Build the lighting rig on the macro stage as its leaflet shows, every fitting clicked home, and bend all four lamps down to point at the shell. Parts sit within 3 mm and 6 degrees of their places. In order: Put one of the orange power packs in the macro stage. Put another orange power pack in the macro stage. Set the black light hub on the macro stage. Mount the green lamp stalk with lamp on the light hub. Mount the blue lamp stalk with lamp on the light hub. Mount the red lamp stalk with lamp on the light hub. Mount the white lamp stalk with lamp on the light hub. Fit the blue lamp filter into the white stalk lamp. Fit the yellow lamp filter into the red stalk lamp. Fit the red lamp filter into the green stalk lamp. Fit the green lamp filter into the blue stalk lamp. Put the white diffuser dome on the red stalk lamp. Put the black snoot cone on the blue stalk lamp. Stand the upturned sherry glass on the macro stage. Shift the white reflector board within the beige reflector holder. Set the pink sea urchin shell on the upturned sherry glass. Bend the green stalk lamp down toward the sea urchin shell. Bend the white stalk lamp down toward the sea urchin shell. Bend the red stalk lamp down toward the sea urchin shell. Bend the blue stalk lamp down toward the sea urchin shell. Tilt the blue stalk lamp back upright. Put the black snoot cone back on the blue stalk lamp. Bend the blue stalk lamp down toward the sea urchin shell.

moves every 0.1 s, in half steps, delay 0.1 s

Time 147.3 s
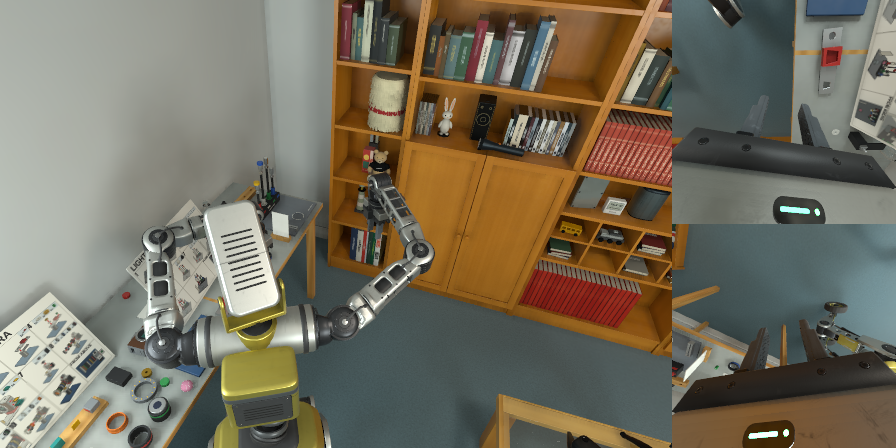C538 R536735534500600500548500412043e566702466 L435752507500600500414500551042e380695465

B521501579
B520501576
B518501571
B517501566
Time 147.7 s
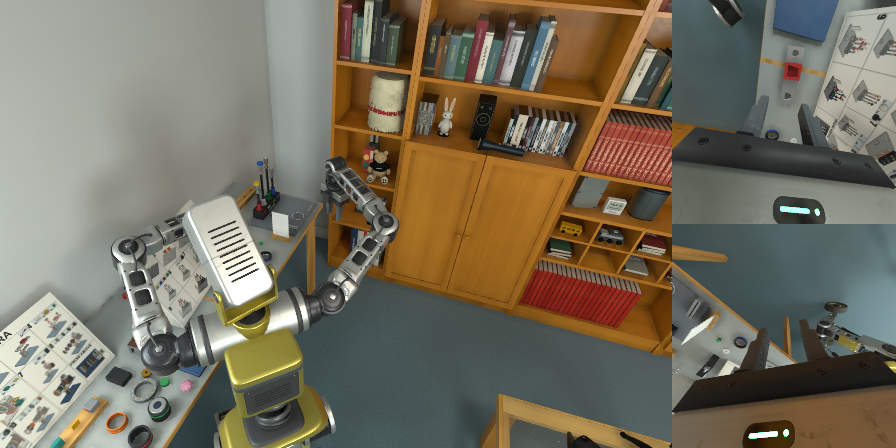C538 R500735557500600500567500426043e544702498 L408752507500600500405500530042e363695453

B515501559
R501500499 B513501551
B511501542
B509500533
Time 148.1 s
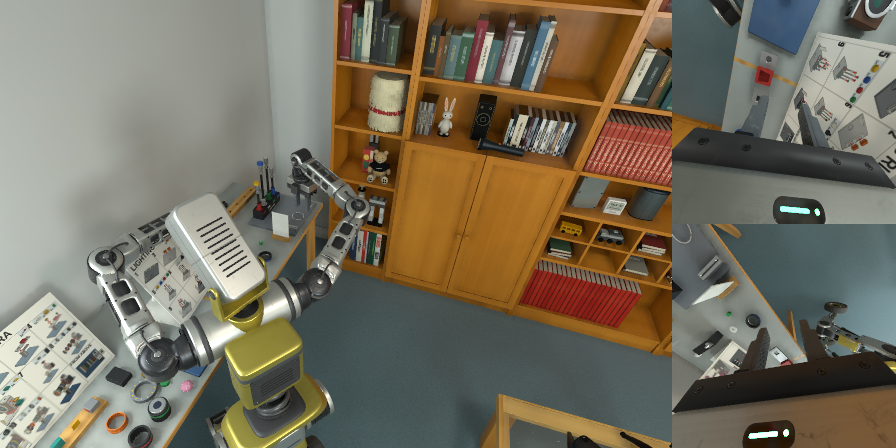C538 R471735567500600500579500438043e523702518 L388752503500600500401500513042e353695441

R503500500 L503500500 B506500524
B504500514
R504500499 L503498500
R503500500
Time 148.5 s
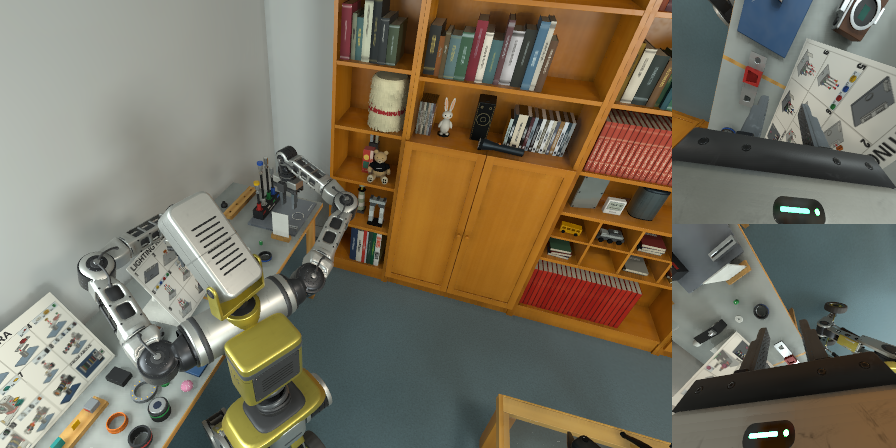C538 R460735570500600500582500443043e513702526 L382752501500600500400500507042e350695436

hold
hold
hold
hold
L500470500500500500504
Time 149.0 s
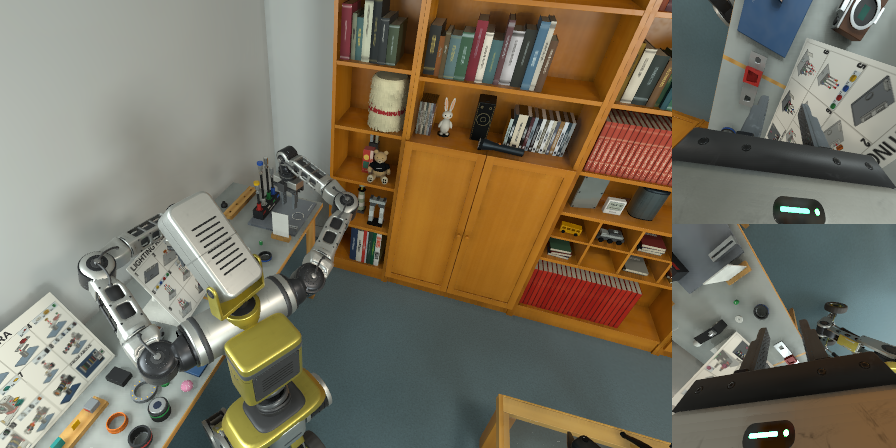C538 R460735570500600500582500443043e513702526 L382752501500600500400500507042e350695436

L496438501500504500500
L482414503504518502500
L465412506508534504500
L450430509509548506500
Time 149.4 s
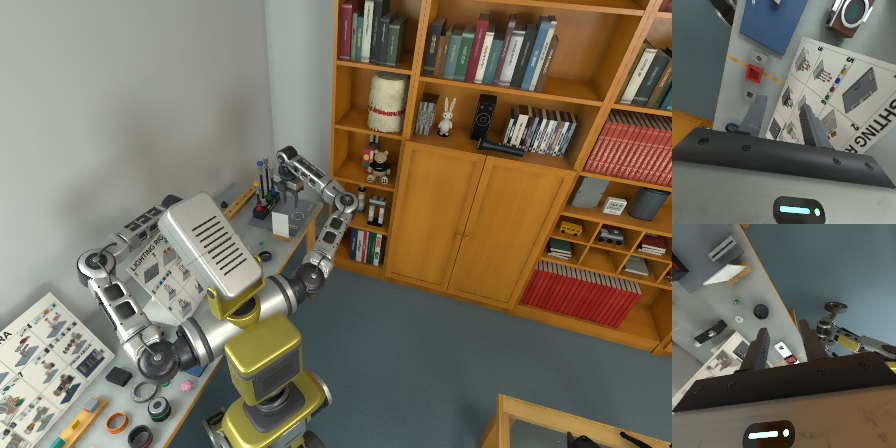C538 R460735570500600500582500443043e513702526 L380741501500600501401499513046e351691435

L443456509509556509500
L438480510510558510500
L437492511511560512500
L438502513509560513500
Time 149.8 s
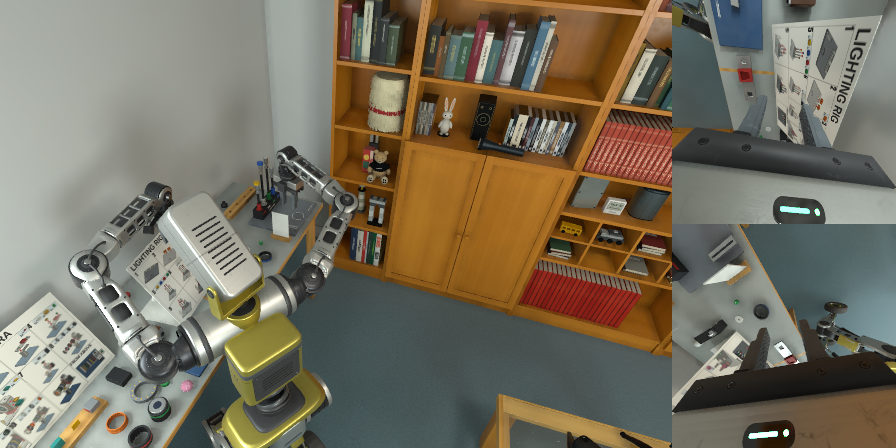C538 R460735570500600500582500443043e513702526 L369730503496600509413492549046e348689431

L439504512508560514500
L439506512509558516500
L439508512509558516500
L438508510507558520500
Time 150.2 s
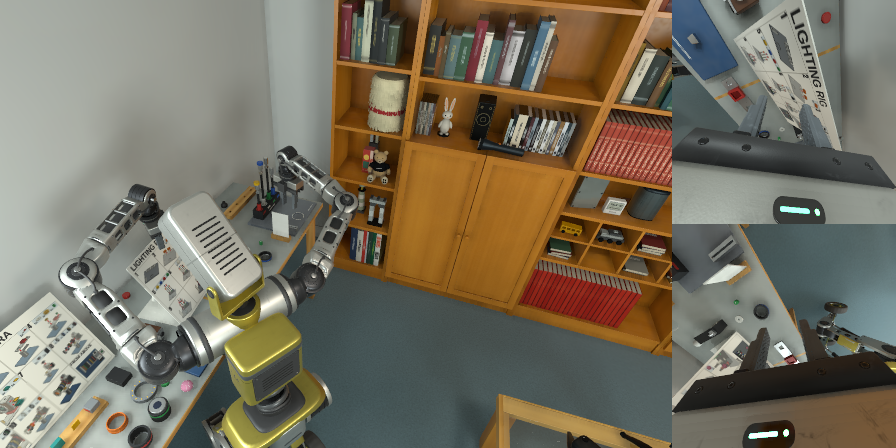C538 R460735570500600500582500443043e513702526 L355730506492598518444480580046e343693427

L438506510507558520500
L439506512505558521500
L439506512506558523500
L439506512506558525500e486508481
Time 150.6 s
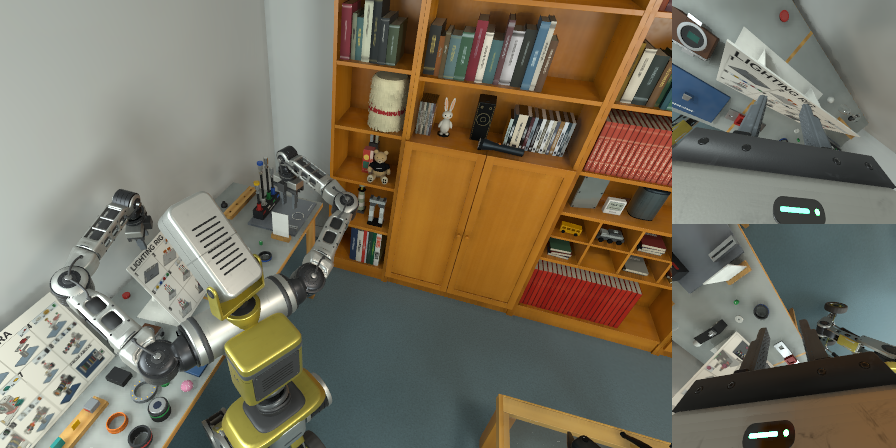C538 R460735570500600500582500443043e513702526 L342732508489596527485471595046e339697423

L438504510504556526500
L439504512504554526500
L439508512503556528500
L437508511503554528500
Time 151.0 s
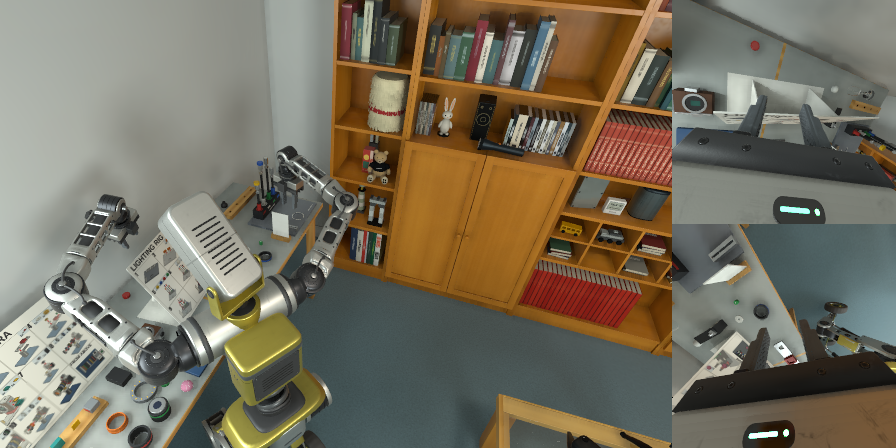C538 R460735570500600500582500443043e513702526 L329733510485592537530469590046e337699420

L439510512502554530500
L439516512502554533500
L439524512502552533500
L438542510502550533500
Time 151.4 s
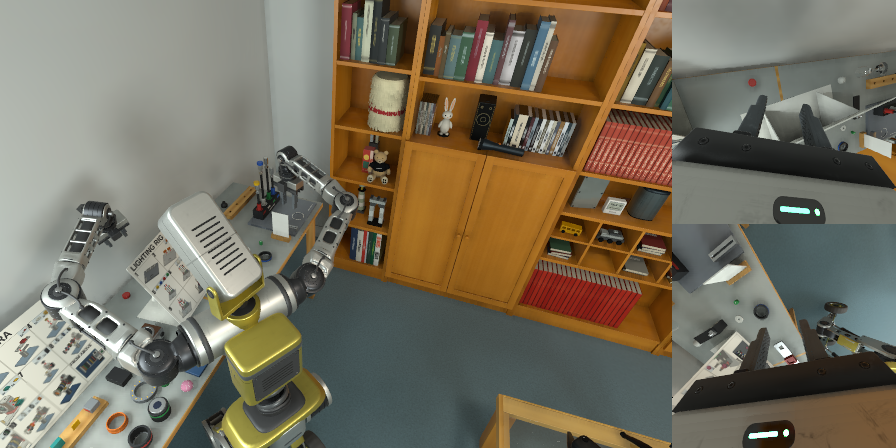C538 R460735570500600500582500443043e513702526 L316735513481587545569479569046e334703418

L443562509501548532500
L457586506499536526500
L475602506500522517500
L490610503
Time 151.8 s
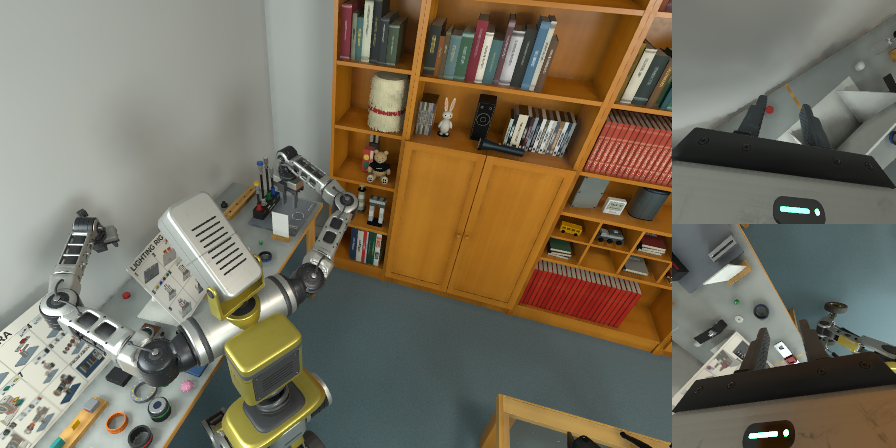C538 R460735570500600500582500443043e513702526 L304748515479583552590496542046e332712416

L496612501500502503500
L500612500
L503614500
L500610500
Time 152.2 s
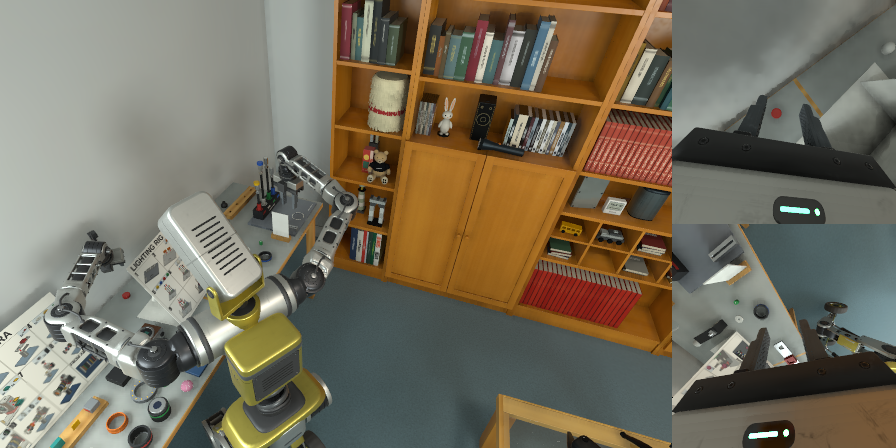C538 R460735570500600500582500443043e513702526 L303772515478582553592500538046e330723416

L500602500
L499582498
L502560499
L500532500
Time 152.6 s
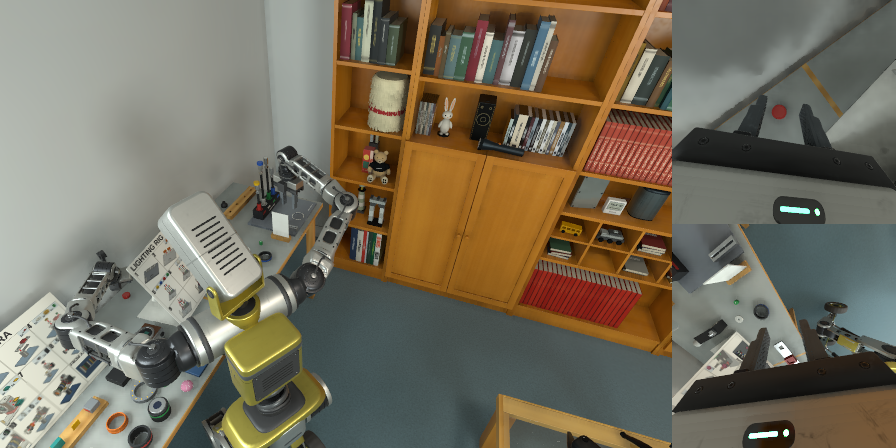C538 R460735570500600500582500443043e513702526 L303794515478582553592500538046e332733418

hold
hold
hold
hold
L502514496
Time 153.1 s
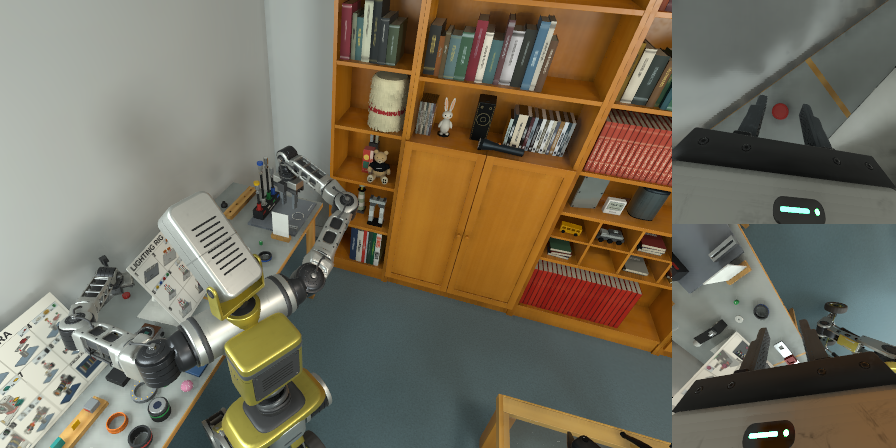C538 R460735570500600500582500443043e513702526 L303798515478582553592500538046e333735418

L504530495
L504538495
L500534497
L502526499
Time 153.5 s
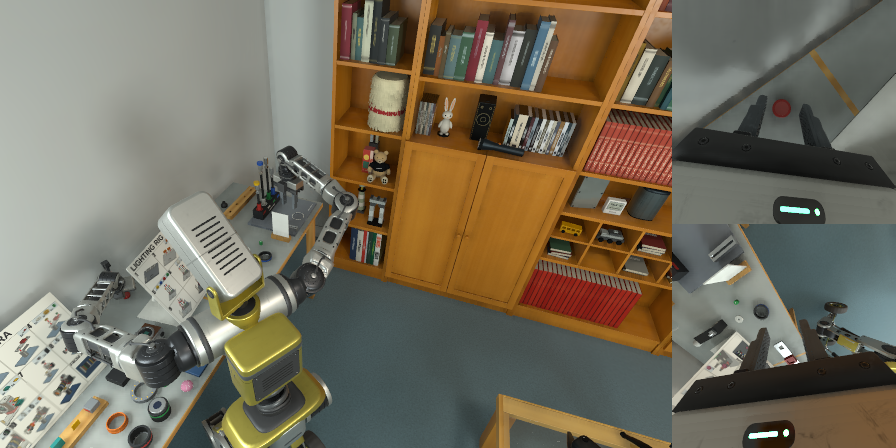C538 R460735570500600500582500443043e513702526 L303804514478582553592500539046e333737418

L502520499
L500510500
hold
hold
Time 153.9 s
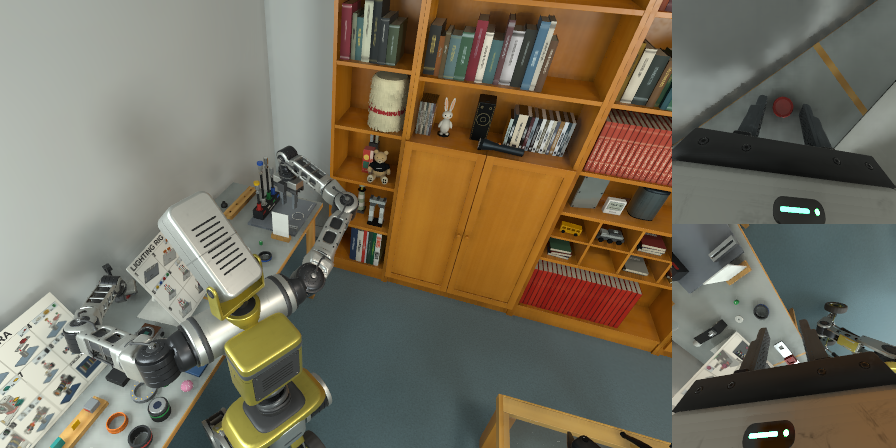C538 R460735570500600500582500443043e513702526 L303807514478582553592500538046e334739419

L500500500501500502460
L500500500501500502460
L500500500500500500460
L500502500499500498490
L500500500
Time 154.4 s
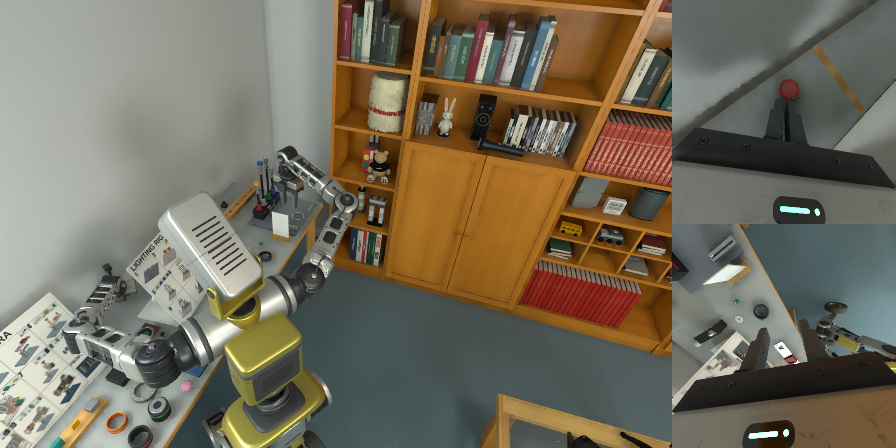C538 R460735570500600500582500443043e513702526 L304807514477582553592500539000e334739419

L500476500500500500486
L500450500
L500424500e486456488
L500408500e487448485
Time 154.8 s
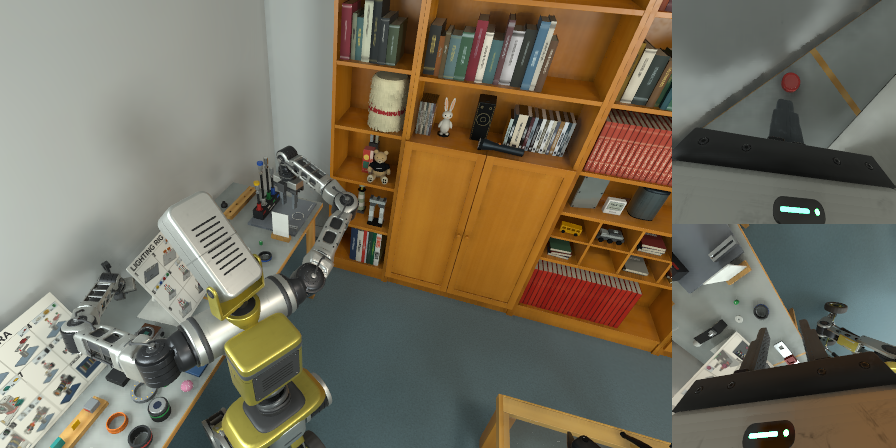C538 R460735570500600500582500443043e513702526 L304802514478582553592500539000e333737418

L500396500e489446488
L502392499
L502392496
L503394490
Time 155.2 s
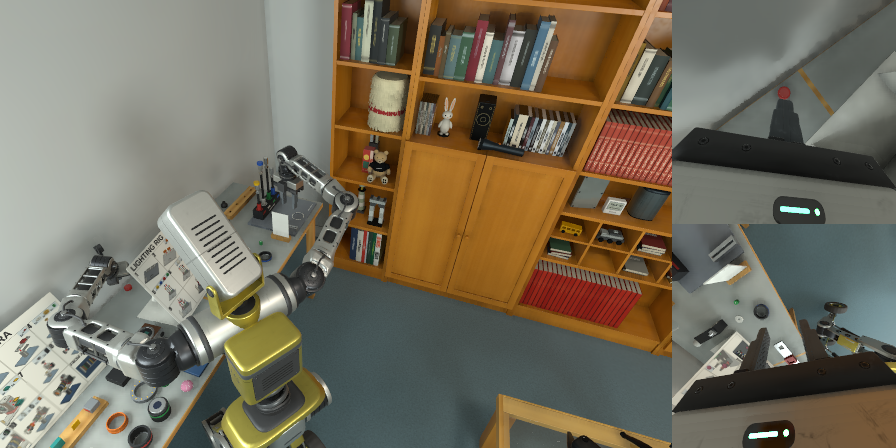C538 R460734570500600500582500443043e513701526 L304780514478582553592500539000e330725415

L505396479
L509398469
L510404456
L513408446
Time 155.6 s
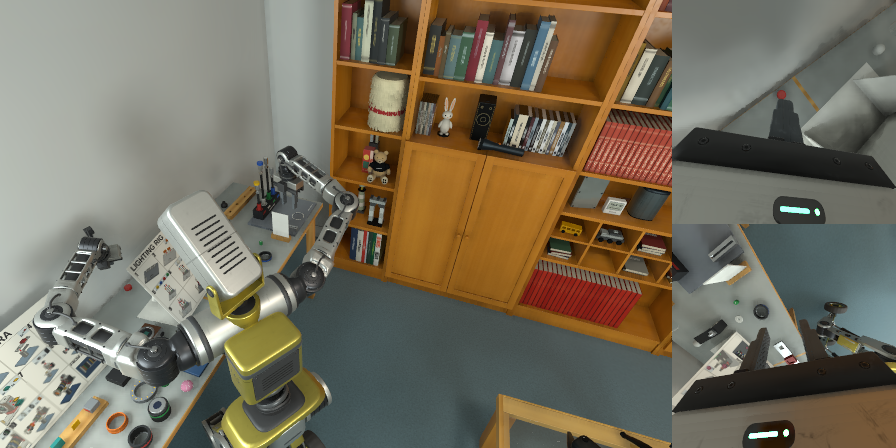C538 R460735570500600500582500443043e513701526 L305758510478582553592500539000e329716409

L517412441
L520416439
L524418438
L529420437
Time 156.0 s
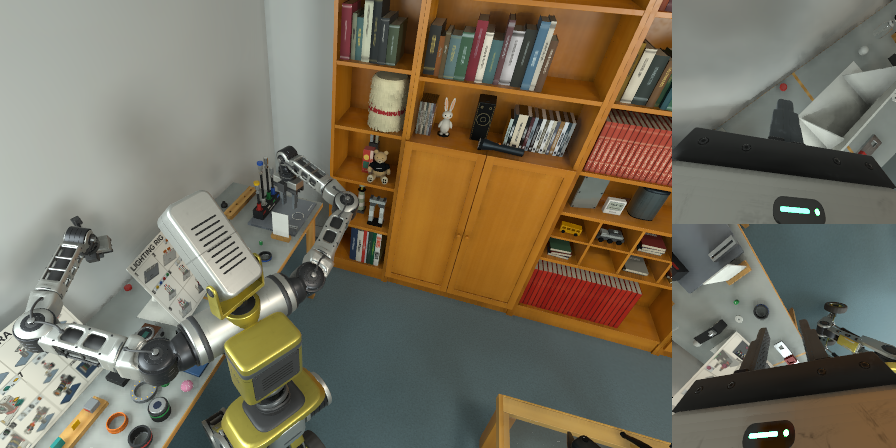C538 R460735570500600500582500443043e513701526 L308739498478582553592500539000e327708398

L539422438e507470448
L546426437
L554432439
L561436441
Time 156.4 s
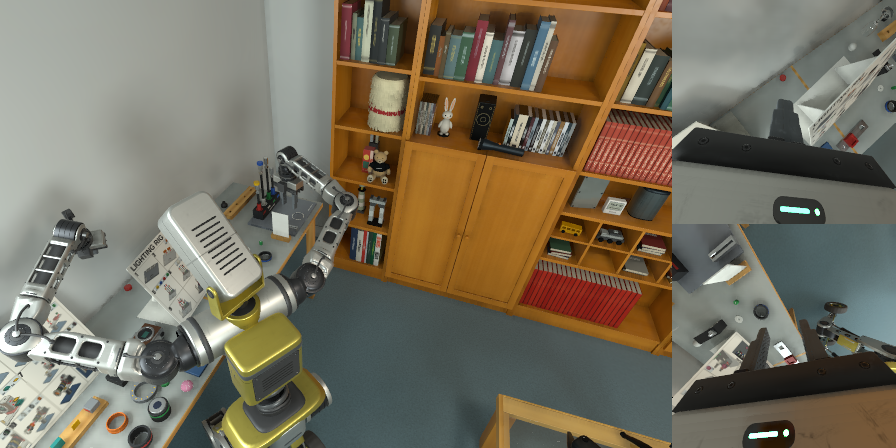C538 R460735570500600500582500443043e513702526 L316722484477582553592500539000e328702387

L568442441
L575446443
L576450445
L577452447e514474475
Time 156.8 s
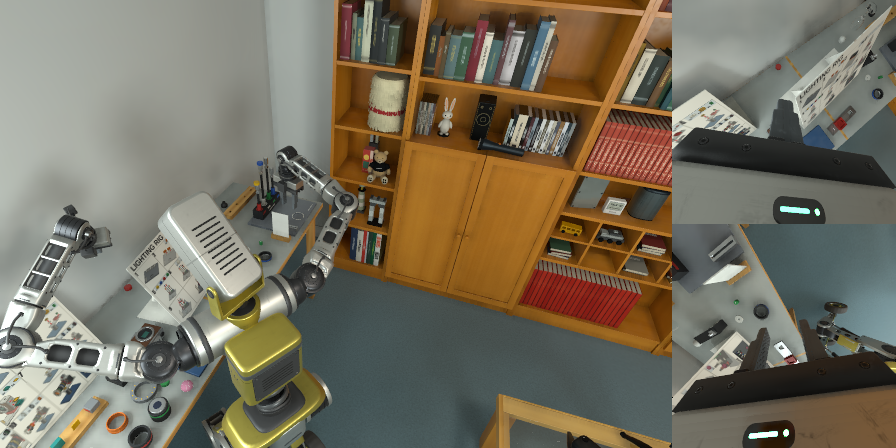C538 R460735570500600500582500443043e513702526 L330709471477582553592500539000e330698380

L579452445e516468478
L579454448
L564468459
L543486471
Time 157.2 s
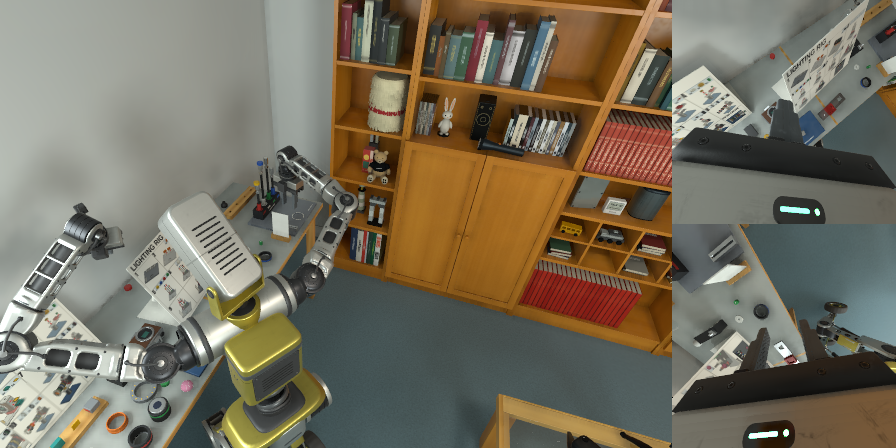C538 R460734570500600500582500443043e513702526 L347699460477582553592501539000e333692375

L522496486
hold
L503500500
L500500500
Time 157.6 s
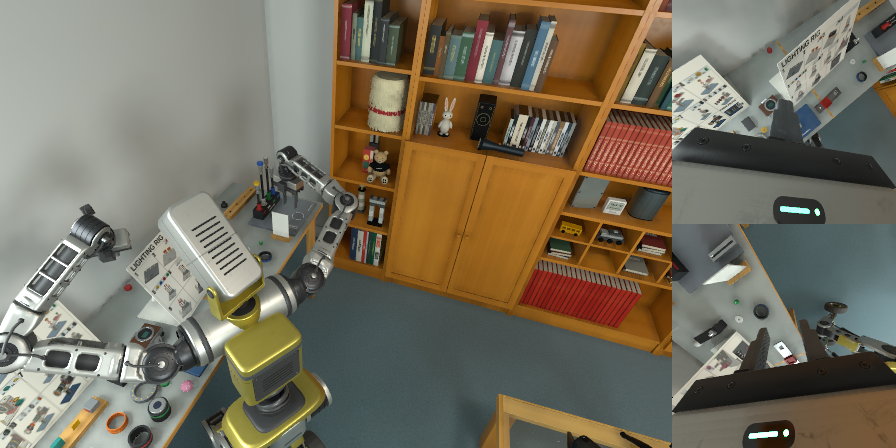C538 R460735570500600500582500443043e513702526 L353697456478582553592500539000e334691374

B500500499
B499500491
B496500477
R503500500 L501500502 B494500461
R504500499 B492500447
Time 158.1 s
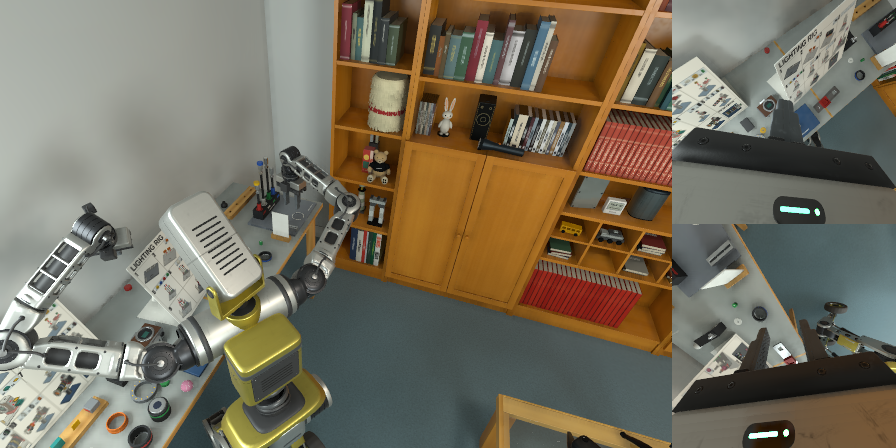C538 R465735569500600500581500441043e517702523 L354697458479582553593500536000e333691377

R503500500 L503500503500502500500 B491501437
R503500500 B490501431
B490501429
B490500432
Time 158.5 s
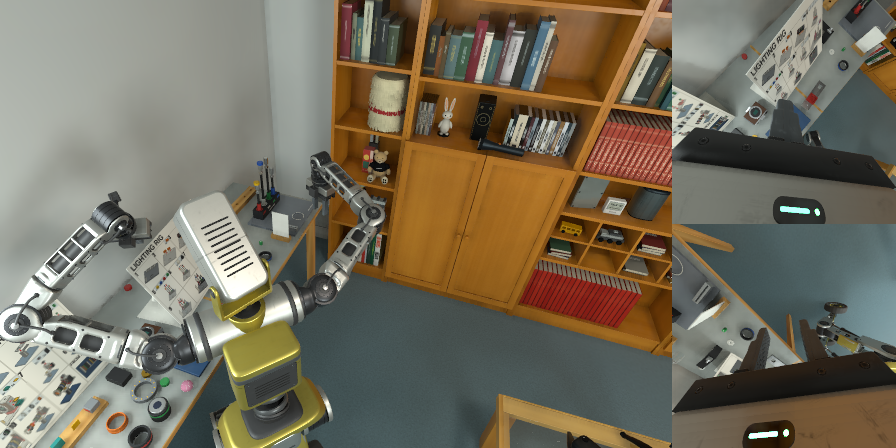C538 R495735561500600500569500427043e537702507 L366697472490582556598500518000e331691396

B491500439
B492500449
R497500501 L498500499 B494501463
B497501479
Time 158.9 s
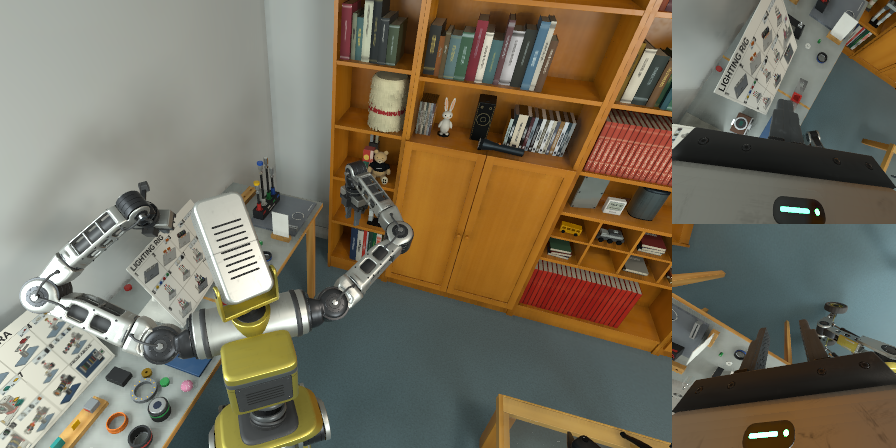C538 R524735547500600500554501416043e555702486 L380697483500582557600500499000e332691415

B500500491
R496500502 L496500500 B502500489
L498500499 B503500477
R501500498 L502500501 B505500462
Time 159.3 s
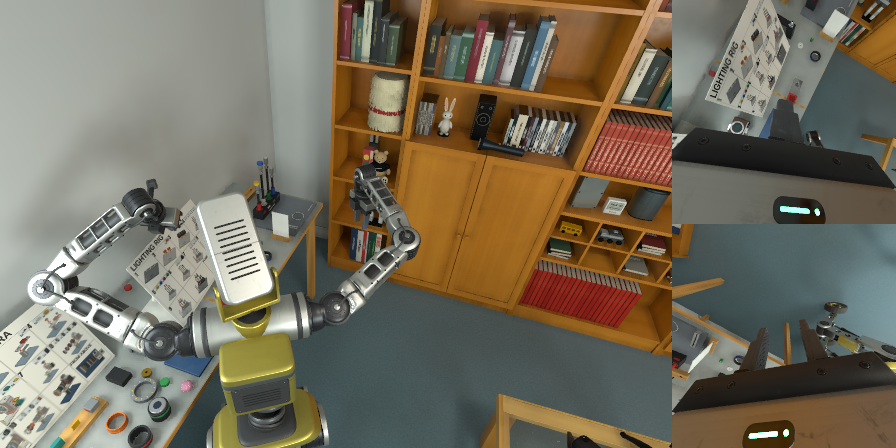C538 R530735543500600500550500413043e559702480 L384697486503582557600500494000e332691420

B506499449
B508499439
R503500499 B508499432
B509500427
